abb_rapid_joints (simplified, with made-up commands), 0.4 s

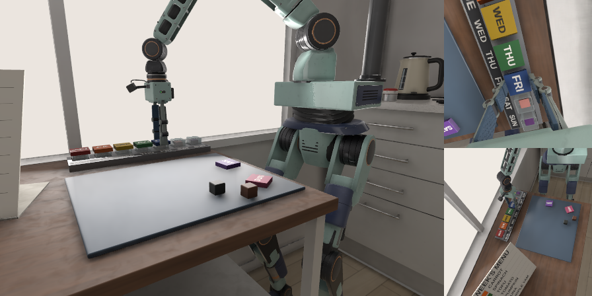R joints 38 47 -4 99 5 35 -35, 412 -335 60, 0 0 -100, -18 -98 0, 50. Torso joints 371. Base. Camera 868 475 235, -66 -72 -23, -74 68 0
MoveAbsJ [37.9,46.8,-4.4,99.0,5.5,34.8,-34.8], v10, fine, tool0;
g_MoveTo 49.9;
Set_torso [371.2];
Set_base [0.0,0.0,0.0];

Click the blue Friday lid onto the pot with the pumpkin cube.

MoveAbsJ [38.1,46.2,-4.4,99.3,5.4,35.0,-34.9], v10, fine, tool0;
g_MoveTo 61.1;
Set_base [0.0,-0.1,0.0];
